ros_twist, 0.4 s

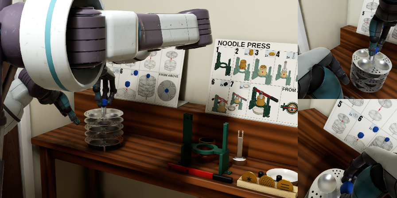R 733 35 195, -1 2 -100, 98 -20 -2, 23, tips 22 35 153, 34 78 155, 8 78 154. L 554 78 169, 33 -46 -82, -81 -59 0, 18, tips 21 -31 153, 23 -85 155, 9 -54 92. Base. Camera -841 -628 625, 93 28 -24, 29 -96 1

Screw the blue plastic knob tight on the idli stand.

right_twist: {linear: {x: 0.002, y: 0.000, z: 0.000}, angular: {x: 0.01, y: 0.00, z: -0.98}}
right_gripper: {position: 0.008}
right_thumb: {thumb_x: -0.003, thumb_y: -0.024, thumb_z: 0.008}
right_index: {index_x: 0.003, index_y: 0.015, index_z: 0.005}
right_middle: {middle_x: 0.000, middle_y: 0.011, middle_z: 0.005}
left_twist: {linear: {x: 0.000, y: 0.000, z: 0.000}, angular: {x: 0.00, y: 0.00, z: 0.00}}
left_gripper: {position: 0.018}
left_thumb: {thumb_x: 0.000, thumb_y: 0.000, thumb_z: 0.000}
left_index: {index_x: 0.000, index_y: 0.000, index_z: 0.000}
left_middle: {middle_x: 0.000, middle_y: 0.000, middle_z: 0.000}
cmd_vel: {linear: {x: 0.000, y: 0.000}, angular: {z: 0.000}}
